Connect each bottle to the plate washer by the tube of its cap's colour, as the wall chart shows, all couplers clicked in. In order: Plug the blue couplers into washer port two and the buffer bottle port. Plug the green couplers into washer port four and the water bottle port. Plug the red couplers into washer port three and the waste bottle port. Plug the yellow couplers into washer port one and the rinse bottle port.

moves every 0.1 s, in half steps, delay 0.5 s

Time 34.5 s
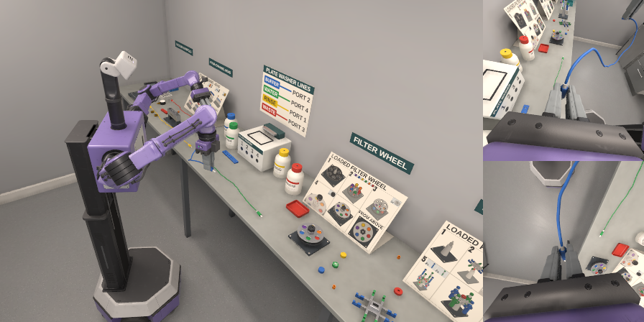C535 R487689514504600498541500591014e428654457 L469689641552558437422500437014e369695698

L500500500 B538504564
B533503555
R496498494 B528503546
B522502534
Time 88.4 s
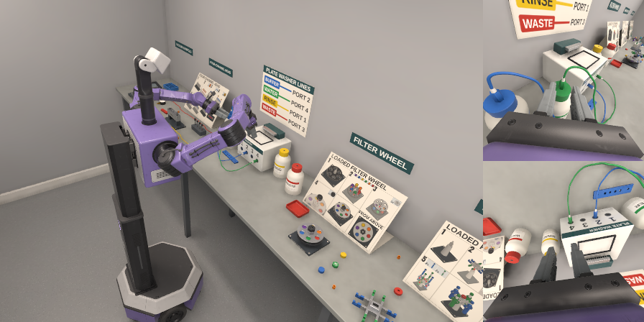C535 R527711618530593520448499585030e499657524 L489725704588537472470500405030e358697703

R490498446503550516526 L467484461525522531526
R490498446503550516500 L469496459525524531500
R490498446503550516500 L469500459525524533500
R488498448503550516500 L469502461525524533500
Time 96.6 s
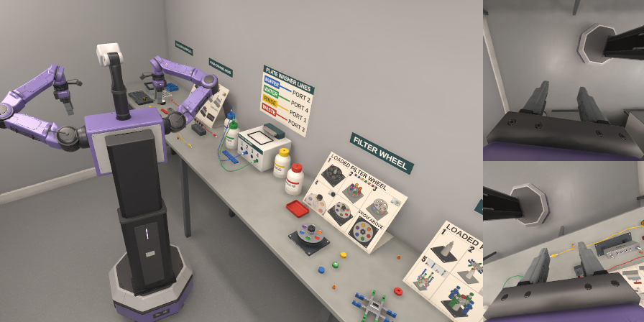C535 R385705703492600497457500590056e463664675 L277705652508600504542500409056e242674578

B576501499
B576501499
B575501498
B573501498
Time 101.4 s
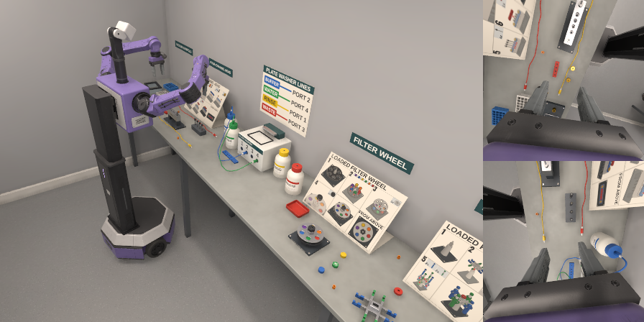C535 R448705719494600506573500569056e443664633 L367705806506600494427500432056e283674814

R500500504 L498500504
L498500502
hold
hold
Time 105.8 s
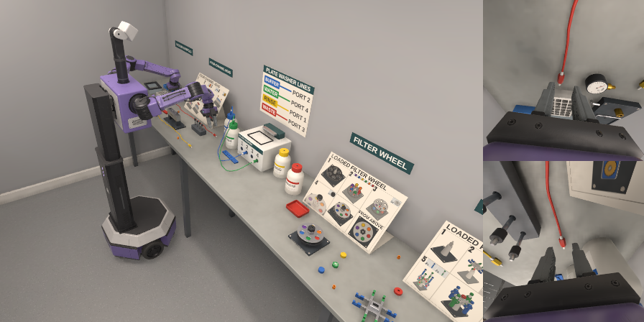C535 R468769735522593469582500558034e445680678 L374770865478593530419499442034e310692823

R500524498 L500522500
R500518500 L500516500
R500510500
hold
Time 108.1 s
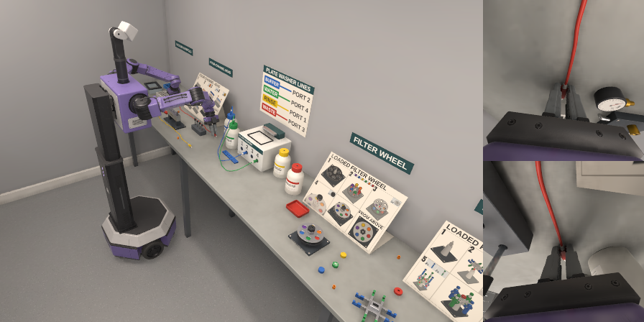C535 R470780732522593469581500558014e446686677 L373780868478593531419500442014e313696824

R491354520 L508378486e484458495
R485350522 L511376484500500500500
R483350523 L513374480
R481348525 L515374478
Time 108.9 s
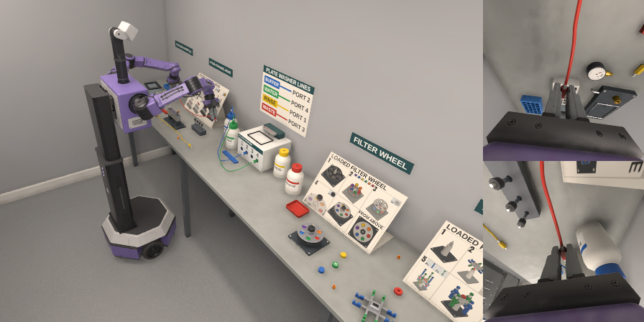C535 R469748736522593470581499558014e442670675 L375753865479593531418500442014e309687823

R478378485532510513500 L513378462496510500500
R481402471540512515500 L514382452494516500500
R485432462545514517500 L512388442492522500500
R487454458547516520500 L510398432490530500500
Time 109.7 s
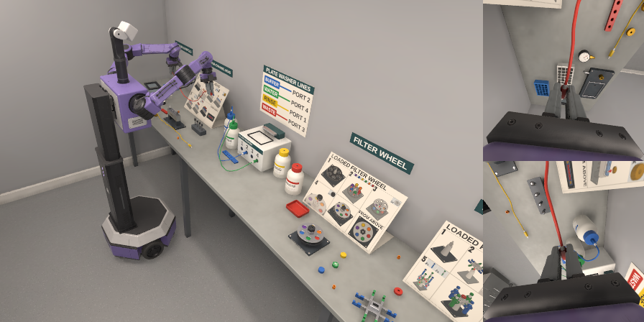C535 R462705737513599489586494552014e435653661 L379713855481594530414499449014e309668818

R489480454547516520500 L498470428484542497500e476498497
R491478454547516520500 L498474428486542498500
R491478454547516520500 L498474426486542500500
R492478452547516520500 L498474428484542499500
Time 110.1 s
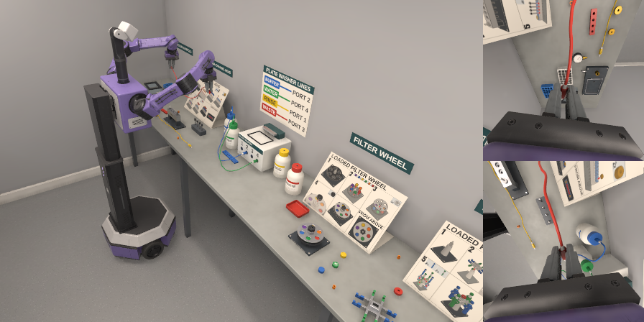C535 R461701730503599514590491542014e440658641 L380701844487596527406497467014e306663815

R492478452547516520500 L498476428484542499500
R494476452547516520500 L498476428484542497500
R494474452547516520500 L496476428484540497500
R494474452545516517500 L496476428484540497500
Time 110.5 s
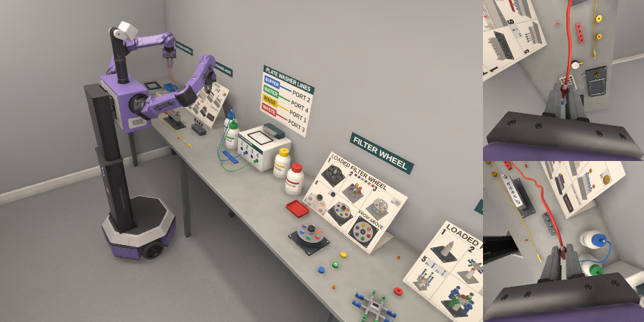C535 R459698724497593536594491533014e440666628 L380697834493597522401496486014e303663815

R493476456542514515500 L496478434486536498500
R493480460538512515500 L496480442488534500500
R495484468532510513500 L497484454490528500500
R497486476524508511500 L497488464492522500500
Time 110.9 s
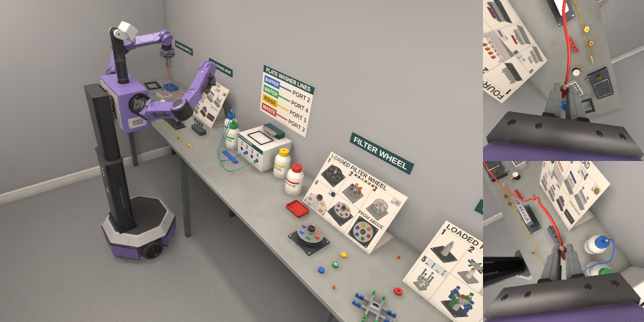C535 R458694715492579561598494521014e435681608 L380693822499599514401497511014e300662814

R498490486516504507500
R500494492 L498496488
L500498496498502500500
R500500500
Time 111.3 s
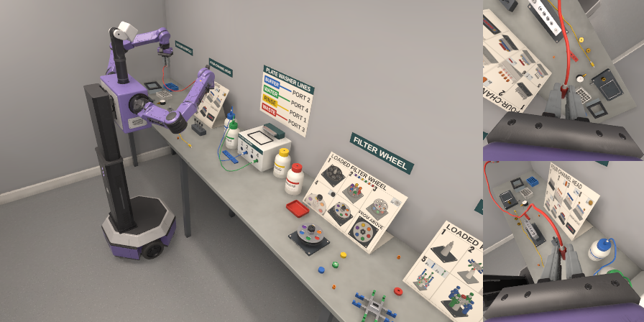C535 R457690709491563577599498513014e429691598 L379690812501600507405499530014e299661813

hold
hold
hold
hold
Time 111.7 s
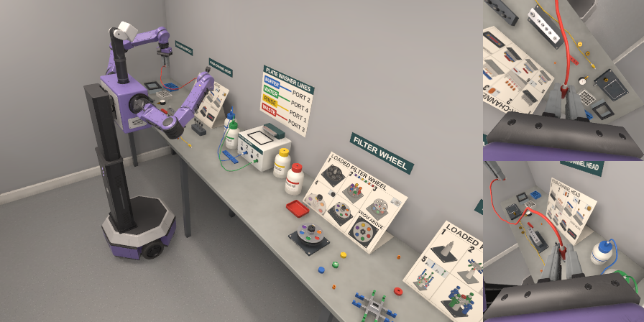C535 R457689707491557581599500511014e426695596 L379689809502600505406500535014e299661813

B499500498
B497500492
B493500482
B488500471
R498498494 B484501461
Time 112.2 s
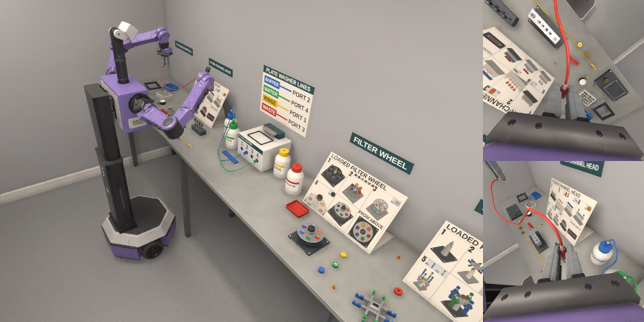C535 R457689707491557581599500511014e426695596 L379689809502600505407500535014e299661813

L498498494 B480501452
R498498494 B477501444
R498500496500502500500 B473501437
B471502429
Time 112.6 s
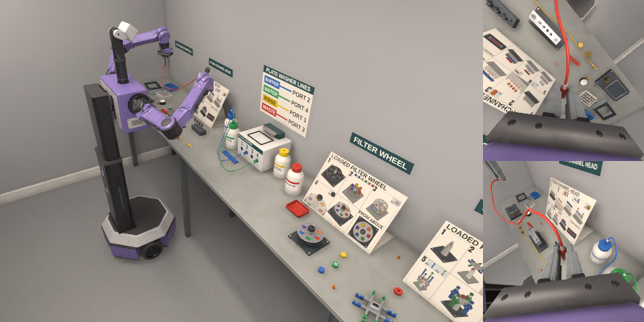C535 R456690702493558581600500508014e420695590 L382689807502600504408500538014e302661813

L498498498 B468502423
B467503419
L500498498 B465503418
R498498500 B465503415
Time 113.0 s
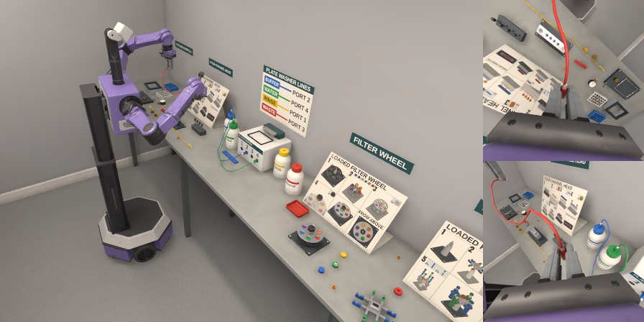C535 R449689679505557582600500494014e396695573 L390689793502600504414500551014e313661811

B464503416
B465503415
B465503417
B467503421
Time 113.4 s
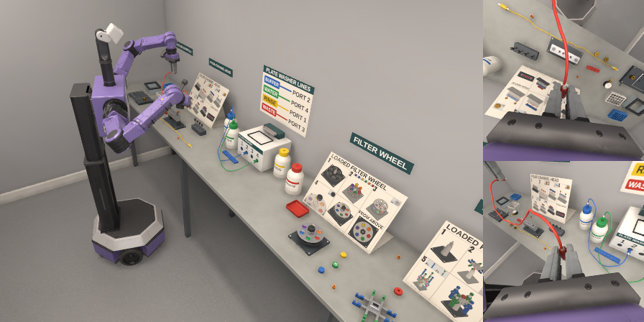C535 R432689646524557578596500471014e355695554 L400689771503600504427500569014e330661804

B469503425
B471502431
B474502439
R502500504 B477502446
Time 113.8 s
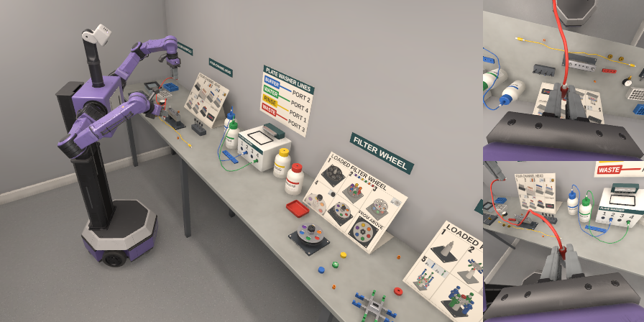C535 R409689619540557572588500452014e320695546 L404689747504600503444500583014e341661797

L500500504 B481501453
B484501462
R504500502 B489501472
B493501481
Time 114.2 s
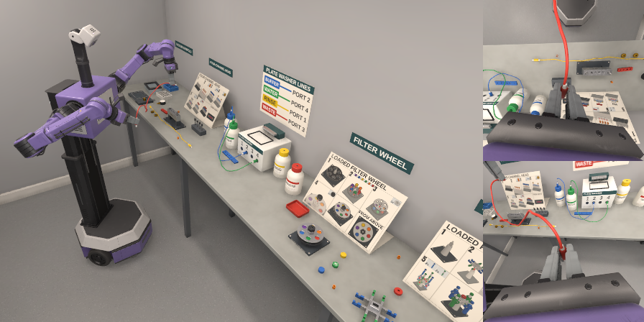C535 R377689595556557560573500432014e269695546 L403689721505600502465500594014e354661783

hold
R506502502500498500500 L504502504
hold
hold
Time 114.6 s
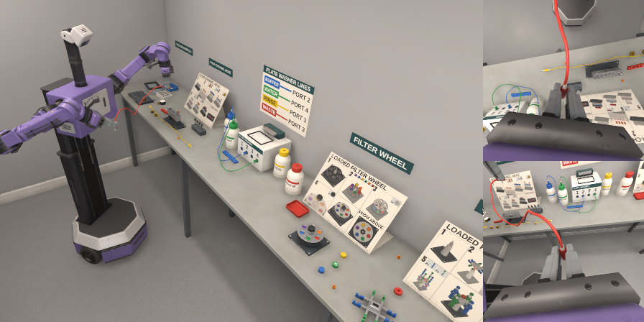C535 R358689586563557553564500423014e248695550 L399689708505600501477500597014e358661776

hold
hold
B500500500
B504500499
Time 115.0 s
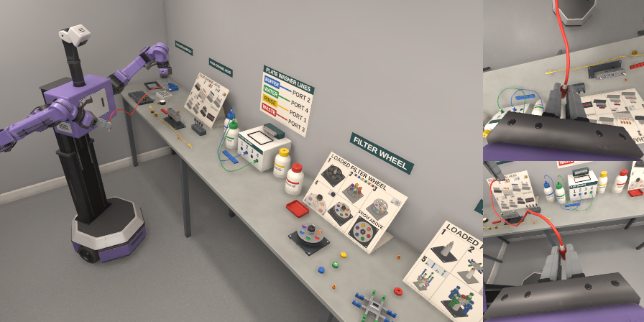C535 R355689585564557551563500422014e246695550 L399689706505600501479500598014e359661775

B510500496
B519500490
B526500484
B534499478
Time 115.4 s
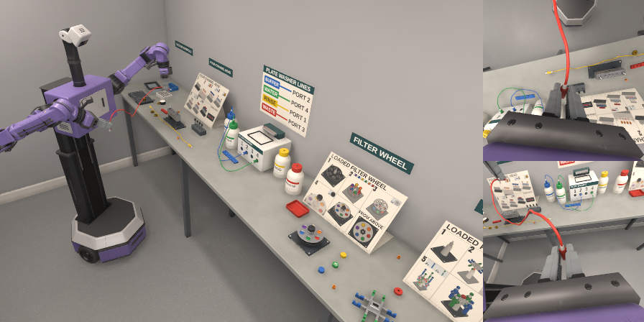C535 R355689585564557552563500423014e246695550 L399689706505600501479500598014e359661775

L504502494 B541499474
B548498472
B554498471
R502502498 B559497468
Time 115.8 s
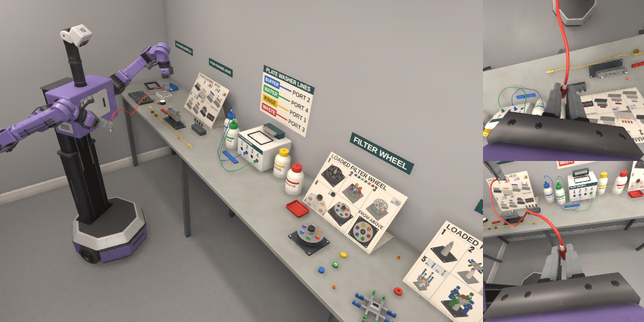C535 R359689583564557551563499422014e250695548 L403689704505600501480500598014e366661772

B564497467
B568497465
B572497465
R500500498 B575497464
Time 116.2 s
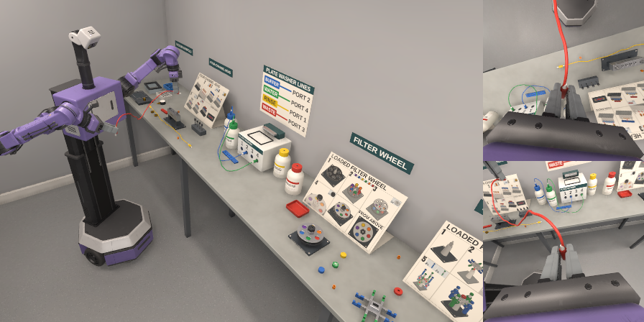C535 R368689571567557547558500418014e258695543 L421689688505600501486500599014e389661758

B576497464
B577497464
B577497463
B576497464
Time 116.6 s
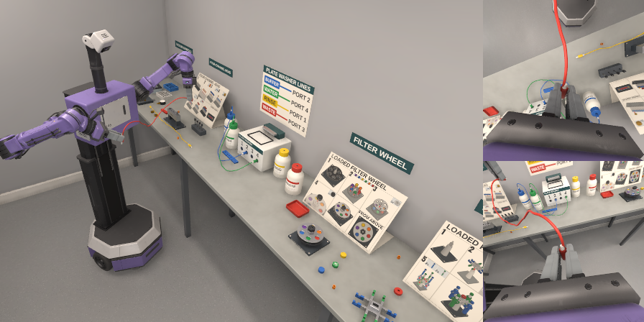C535 R382689552571557541550500413014e269695534 L445689664505600500495500600014e421661735

B574497465
B572497467
B569497468
B565497470
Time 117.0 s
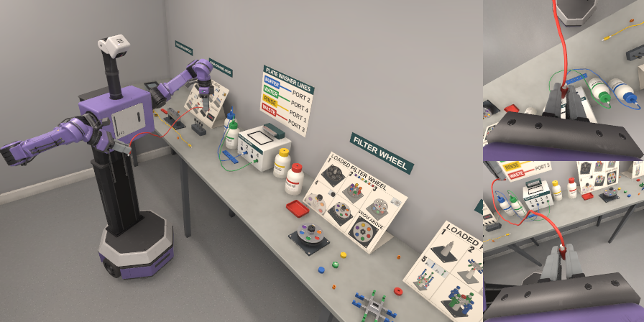C535 R394689531575557534541500409014e279695525 L467689637505600500505500600014e446661714

B560498473
L498498502 B555498476
B548498479
B542498480
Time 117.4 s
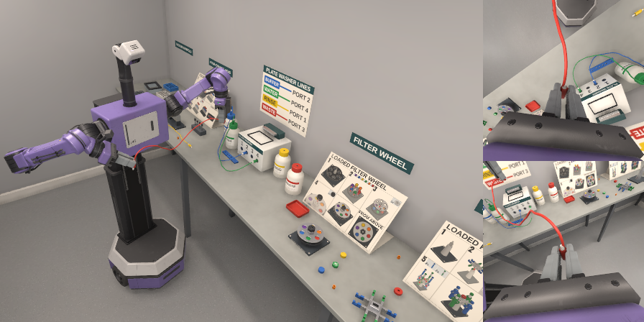C535 R405689506578557526532500405014e290695513 L489689604505600499515500599014e476661683

R498498504 B535499486
R498498504 B528499489
B519499492
L498498506 B512499494
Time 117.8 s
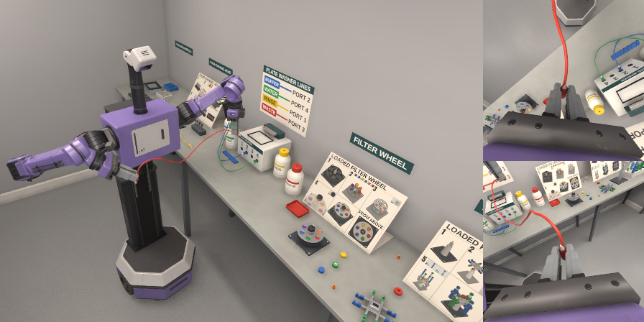C535 R414690483580557519523500403014e300695500 L506689573505600499524500597014e502661650

B505499499
B501499503
B500499509
B501499517
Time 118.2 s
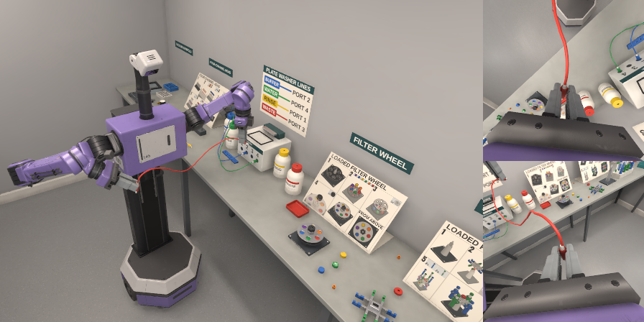C535 R417690472580557515519500402014e304695494 L514689557505600499528500596014e512661637

B502499526
R504500498 L504502500 B503499534
B504499541
R502498502 B504499548
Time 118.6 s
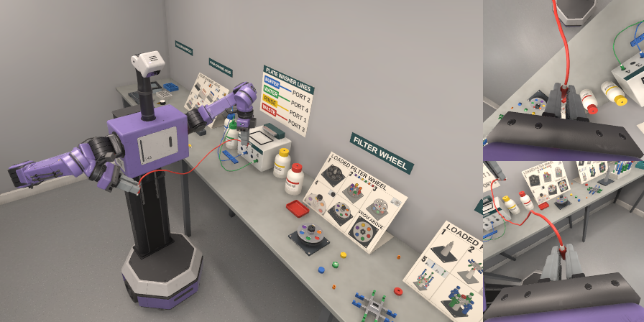C535 R419690470580557515519500402014e306695493 L515689556505600499528500596014e512661637

R502500502 B504500555
B505500561
R502500502 L500500502 B506500566
B507500572
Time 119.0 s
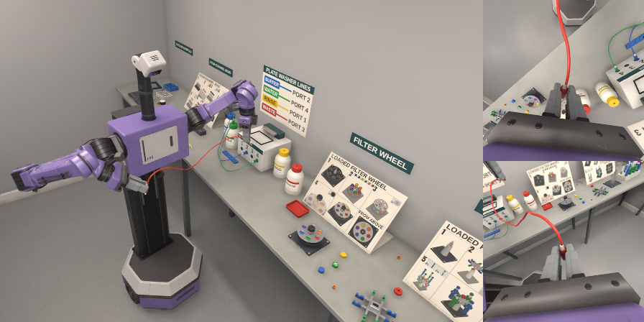C535 R427690472579557520525500403014e313695487 L517689564505600499522500598014e510661644

L502500502 B507500577
B507500581
B507500585
B508500588
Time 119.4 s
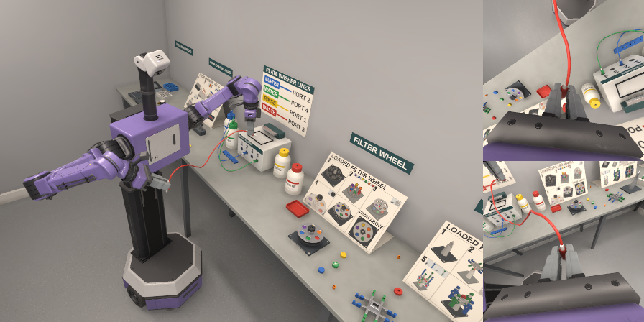C535 R449689479575557534541500409014e338695472 L523689584505600500505500600014e500661664

L498500502 B508500590
B508500592
R502500502 B508500593
B508500593
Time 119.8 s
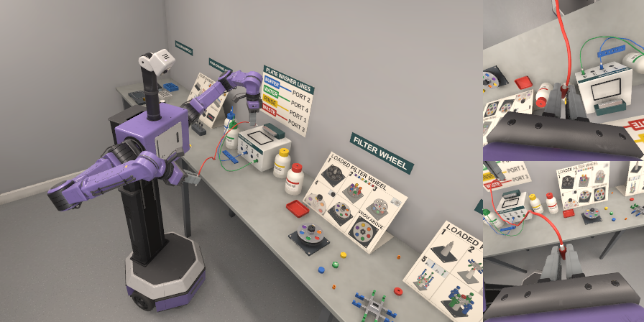C535 R476690491566557549560500420014e368695461 L525689611505600501484500599014e485661685

B508500593
B508500592
B508500590
B508500587
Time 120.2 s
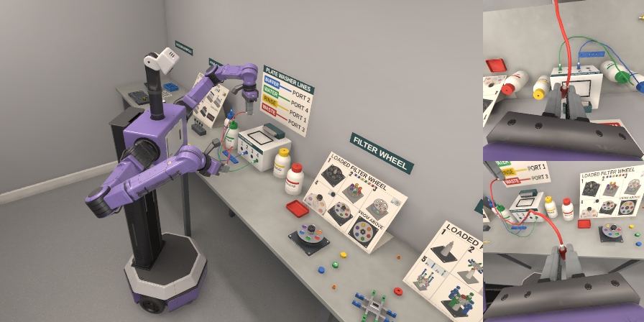C535 R501690513552557564578500437014e405695457 L519689641505600502460500592014e462661703

B508500585
R498498498 B508500581
B507499577
B507499572
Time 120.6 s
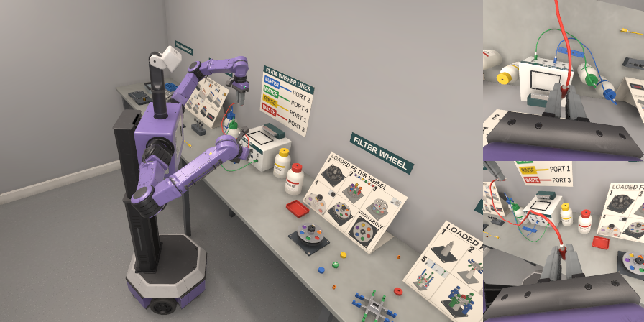C535 R521689542534557574591500459014e442694463 L506689669504600503438500578014e436661715

L500498498 B506499566
B506499560
R500500498 B505499554
B505499548
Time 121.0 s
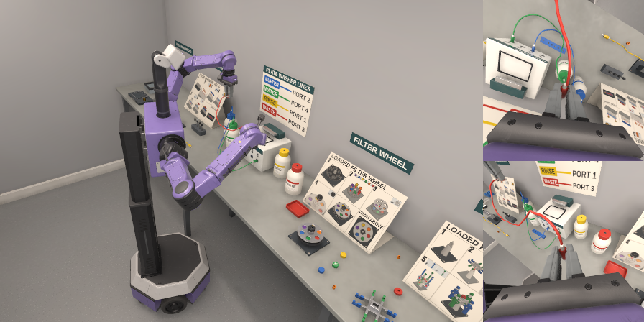C535 R531690567518557580598500478014e466694472 L491689689503600504423500564014e416661719

B504499541
B503499532
R500500498 L500500498 B502499524
B502499516
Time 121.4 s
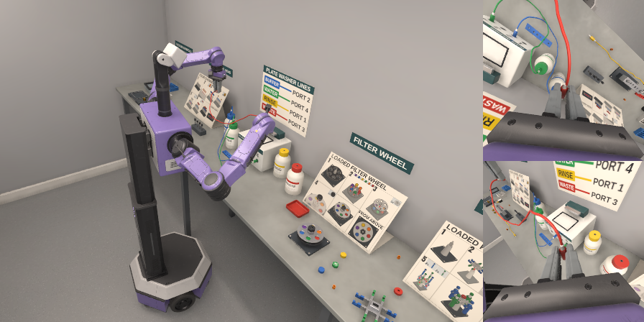C535 R536689592503557582600500496014e489694486 L474689704503600504413500549014e395661720

R500500494 L502498496 B502499509
R500500496
hold
L500500500
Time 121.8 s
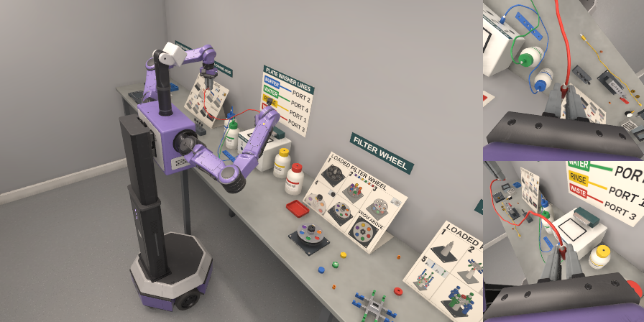C535 R537689609493557581600500509014e505695499 L460689713502600505407500537014e379661718

hold
hold
hold
hold
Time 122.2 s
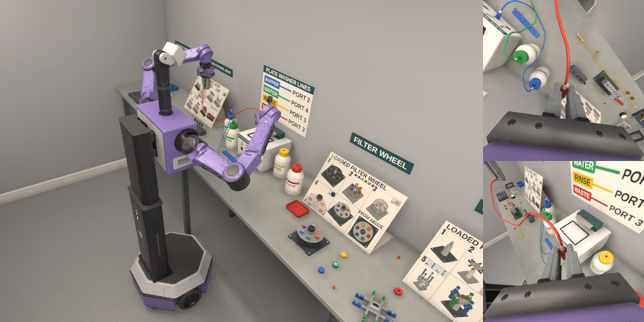C535 R537689612491557581599500512014e506695501 L458689714502600505406500535014e378661717

R518500491502502500500 L515500480502506498500 B500500500
R537498481504504500500 L529498459504510496500
R561496470506508500500 L550498432508518494500
R581496461508510500500 L567498414510522492500
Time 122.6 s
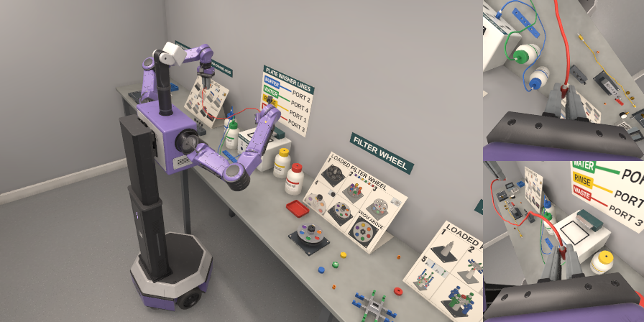C535 R536689612491557581599500511014e506695500 L458689714502600505406500535014e378661717

R596496453510512500500 L579498398512526490500
R604496449510514500500 L584498391512528488500
R606496447510514498500 L586498385512530488500
R606494447510514498500 L588498383512532488500
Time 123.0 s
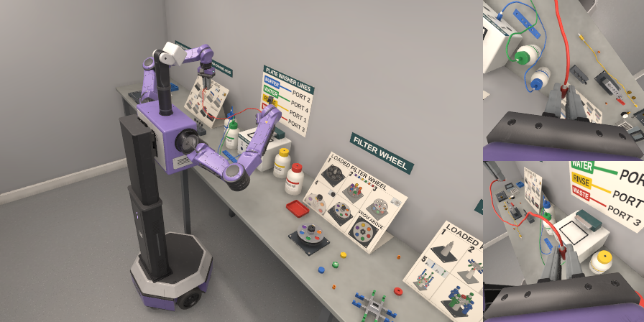C535 R538689611491557582599500511014e506695500 L460689712503600505407500537014e379660717

R606494447510514498500 L588498383512532488500
R608494447512514500500 L590498383512532488500
R610496447512514500500 L590498383512532488500
R608496447512514500500 L590500383512532488500e598486445
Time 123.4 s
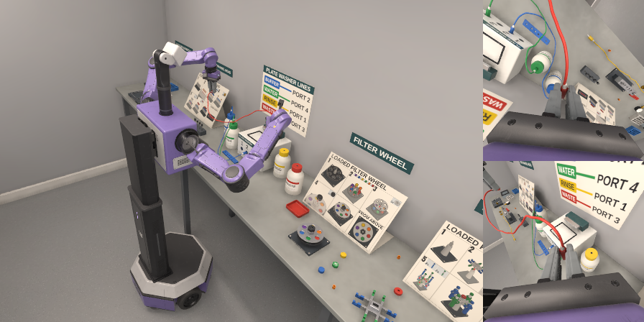C535 R552689604496553585600500505014e506696500 L471689698507599511412501548014e389656715

R606502447510516498500 L588508383512530488500
R602510447510516498500 L588518385512530488500
R584534453512516498500 L582540391510528488500
R559560458512514500500 L575564400508524490500
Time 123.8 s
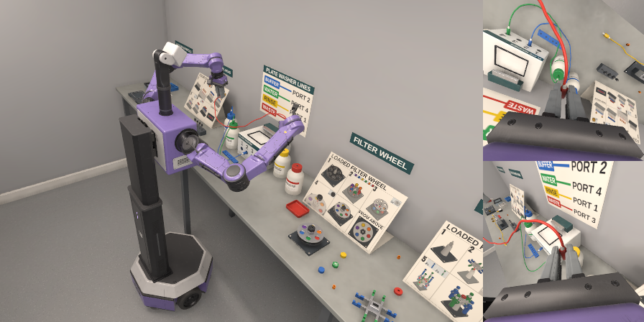C535 R568688596502548588600499498014e507695501 L484688680515597516422502562014e402652709

R519582475 L561592418506518492500
R484592489506508500500 L548612437504514494500
R454596505 L531628457
R438594514 L521638471
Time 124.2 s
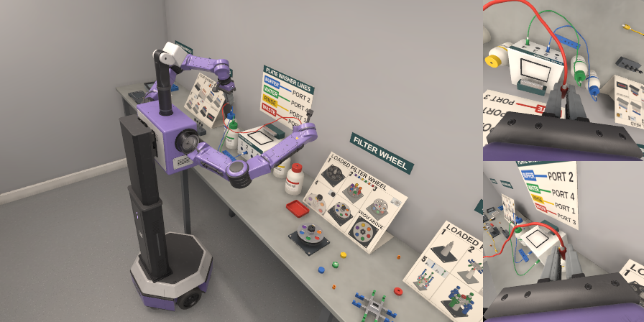C535 R584688588509543590600499491014e509693503 L497689662523595520433501574014e417649700

R429594518 L513642480
R429590518 L511642484
R435584516 L509632484
R444574514 L508616486
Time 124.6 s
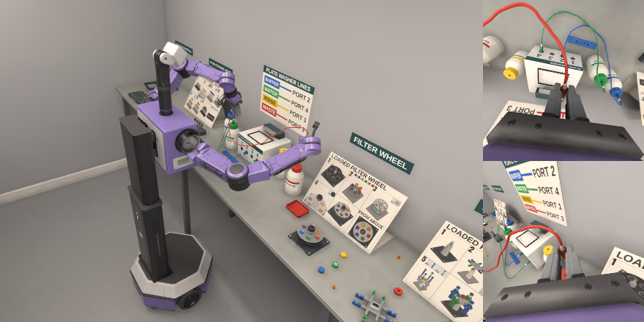C535 R591699583514538591599500485014e507696501 L508701648529593521441500581014e429653693

R454560513e470516485 L506594488
R464546509 L504572492
R476528507 L502546496
hold
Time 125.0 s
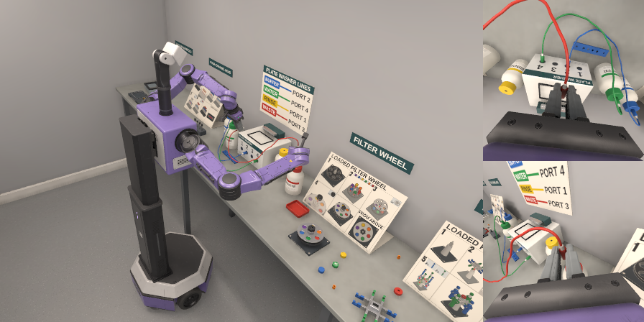C535 R581713585516537591599500483014e499704495 L511722644530593521443500582014e437661693

R494506502
hold
hold
hold
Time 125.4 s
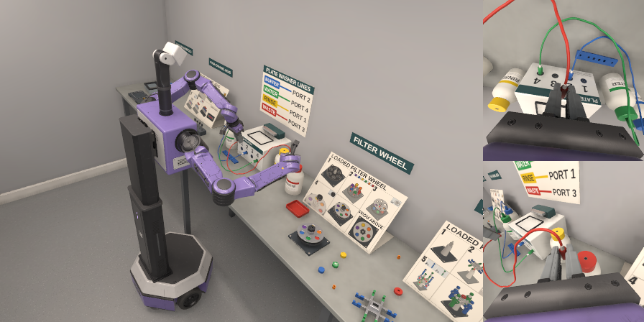C535 R573724587516537591599500483014e494708493 L512738642530593521443500582014e442669693

hold
hold
hold
L500500500502500500500
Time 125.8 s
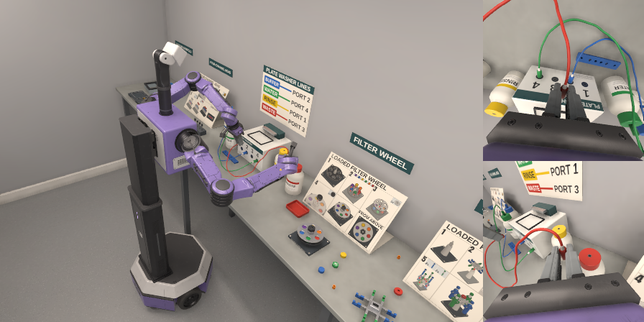C535 R572726587515537591599500483014e493708492 L512741642531593521443500582014e443670693

L504506500
L512520500
L522536503
L532554503
L540566503
L544576501e531558483
L544576501
L536572503
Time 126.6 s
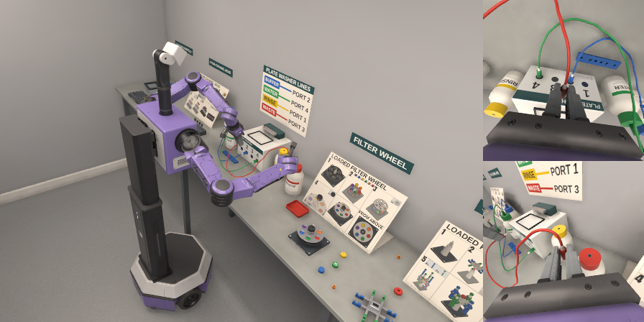C535 R572726587515538591599500483014e493708492 L513742642531593522443500582014e443670692

L526562503
L516550505
L508540502
L504532502
